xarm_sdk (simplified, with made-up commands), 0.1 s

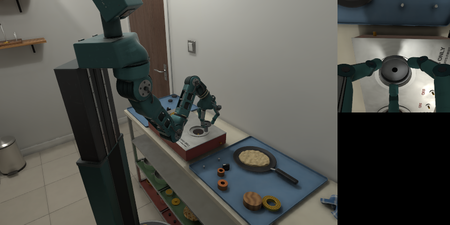R 315 342 168, 0 -1 -100, -97 -26 1, 51, tips 0 -32 152, 31 18 152, -29 17 152. Base. Camera 394 -732 789, -23 86 -46, 97 22 -7
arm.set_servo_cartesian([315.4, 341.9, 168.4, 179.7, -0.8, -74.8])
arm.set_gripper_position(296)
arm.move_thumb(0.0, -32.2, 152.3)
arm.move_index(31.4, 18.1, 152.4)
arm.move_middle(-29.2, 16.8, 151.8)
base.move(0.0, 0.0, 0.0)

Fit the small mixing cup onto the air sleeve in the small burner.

arm.set_servo_cartesian([288.6, 367.9, 165.3, 179.7, -0.8, -66.8])
arm.set_gripper_position(211)
arm.move_thumb(0.0, -15.7, 146.7)
arm.move_index(11.3, 5.6, 144.7)
arm.move_middle(-10.9, 6.3, 144.5)
base.move(0.1, 0.0, 0.0)
